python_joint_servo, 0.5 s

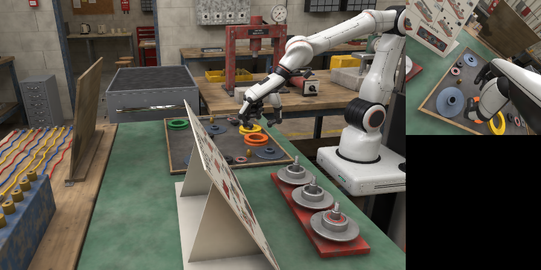R joints -9 -19 127 -20 43 5, 510 71 97, -1 1 -100, 100 -2 -1, 29, tips 23 31 156, 23 102 158, 9 62 105, -14 57 94, -30 56 84. Torso joints 347. Base. Camera 854 1090 501, -12 -92 -37, -99 14 -3
arm.servo_j([-0.154, -0.338, 2.211, -0.356, 0.751, 0.083])
arm.gripper.move(0.029)
arm.move_thumb(0.023, 0.031, 0.156)
arm.move_index(0.023, 0.102, 0.158)
arm.move_middle(0.009, 0.062, 0.105)
arm.move_ring(-0.014, 0.057, 0.094)
arm.move_little(-0.030, 0.056, 0.084)
torso.move(0.347)
base.move(0.000, 0.000, 0.000)

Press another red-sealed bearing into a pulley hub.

arm.servo_j([0.218, -0.301, 2.210, 0.010, 0.712, -0.497])
arm.move_thumb(0.023, 0.032, 0.155)
arm.move_index(0.023, 0.101, 0.158)
